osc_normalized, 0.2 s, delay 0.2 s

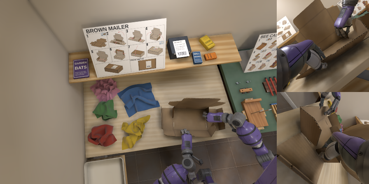R 530 -99 28, 42 -1 -91, 3 100 0, 0, tips 15 40 123, 19 53 126, 4 52 124, -12 52 120. L 422 89 44, 45 -9 -89, -87 17 -46, 16, tips 15 -32 124, 21 -62 125, 4 -62 125, -12 -63 122. Base. Camera 376 407 1216, 32 -3 -95, -13 -99 -1

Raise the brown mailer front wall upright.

[0.000, 0.000, 0.000, 0.000, 0.000, 0.000, 1.00, 0.000, 0.000, 0.000, 0.000, 0.000, 0.000, 0.000, 0.000, 0.000, 0.000, 0.000, 0.000, 0.000, 0.000, 0.000, 0.000, 0.000, 0.000, 0.74, -0.002, 0.040, 0.013, 0.000, -0.019, 0.009, 0.000, -0.008, 0.003, 0.000, 0.000, 0.000, 0.000, 0.000, 0.000]
